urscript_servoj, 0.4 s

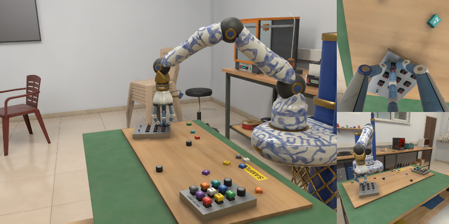R joints 9 42 -26 85 21 58 -112, 537 -231 52, 1 1 -100, 32 95 2, 15, tips 0 -14 146, 14 9 146, -13 7 146. Torso joints 494. Base. Camera 892 1092 462, -27 -93 -25, -96 28 -4
servoj([0.1552, 0.7247, -0.4598, 1.4841, 0.3731, 1.0165, -1.9583])
rq_move(229)
set_thumb([0.000, -0.014, 0.146])
set_index([0.014, 0.009, 0.146])
set_middle([-0.013, 0.007, 0.146])
set_torso([0.494])
set_base([0.000, 0.000, 0.0000])

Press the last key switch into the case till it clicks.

servoj([0.1566, 0.7270, -0.4572, 1.4891, 0.3750, 1.0078, -1.9601])
rq_move(255)
set_thumb([0.000, -0.010, 0.145])
set_index([0.006, 0.005, 0.142])
set_middle([-0.003, 0.004, 0.142])
set_base([0.000, 0.000, -0.0002])
